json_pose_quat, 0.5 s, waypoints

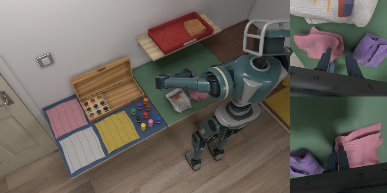R 334 38 17, 1 37 -93, -100 2 -1, 4. L 348 126 67, 3 -35 -93, 100 -3 4, 35. Base. Camera -501 871 1570, 50 -21 -84, -37 -93 2
{"right": {"position": [0.334, 0.038, 0.017], "rotation": [0.138, -0.688, 0.701, 0.131], "gripper": 0.004}, "left": {"position": [0.348, 0.126, 0.067], "rotation": [0.140, 0.707, 0.683, -0.114], "gripper": 0.035}, "base": [0.000, 0.000, 0.000]}

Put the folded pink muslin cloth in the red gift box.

{"right": {"position": [0.332, 0.036, 0.013], "rotation": [0.136, -0.689, 0.699, 0.133], "gripper": 0.006}, "left": {"position": [0.333, 0.126, 0.066], "gripper": 0.008}}
